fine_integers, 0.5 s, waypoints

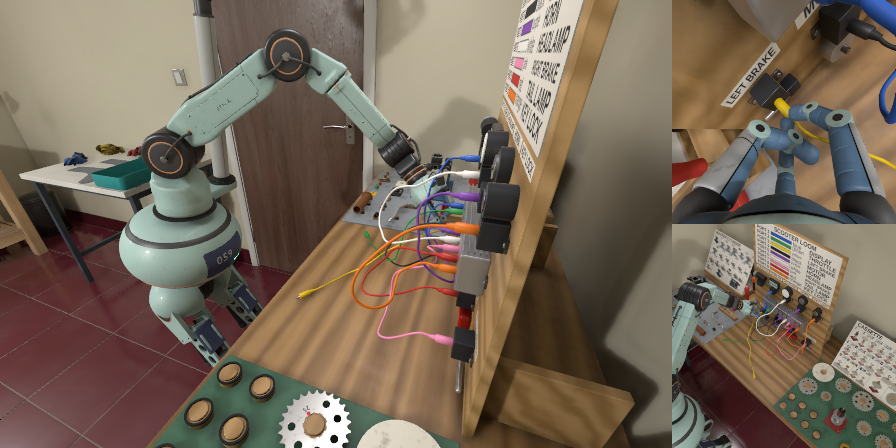R 664 180 916, 69 -26 -67, -72 -25 -64, 20, tips 0 28 101, 9 10 143, -8 9 143. Base. Camera 658 -554 1305, -35 80 -48, 92 38 -4
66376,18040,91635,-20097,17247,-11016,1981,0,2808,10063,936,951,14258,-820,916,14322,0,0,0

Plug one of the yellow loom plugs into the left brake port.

65557,17773,91065,-20014,17103,-11116,1562,0,2808,10263,-843,-379,12988,946,-343,13090,50,-2,-8
